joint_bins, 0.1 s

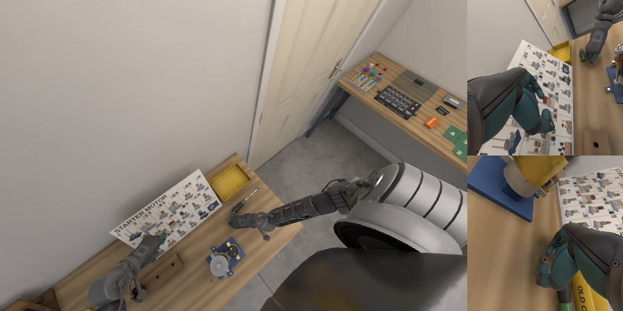R joints -8 29 -59 74 -57 -19 56, 252 -140 5, 27 -20 -94, 60 80 0, 11, tips 17 28 106, 17 65 108, 6 43 74, -10 40 66. L joints 1 36 -29 102 -122 57 132, 401 161 232, 0 1 -100, -34 94 0, 13, tips 17 -27 106, 18 -67 108, 6 -44 74, -10 -40 66. Torso joints 744. Base. Camera 200 -46 1026, 28 -32 -90, -75 -66 0

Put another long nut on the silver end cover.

128 127 129 126 126 129 130 29 128 128 128 128 128 128 128 128 128 128 128 128 128 128 128 128 128 128 128 36 128 128 128 128 128 128 128 128 128 128 128 128 128 128 128 128
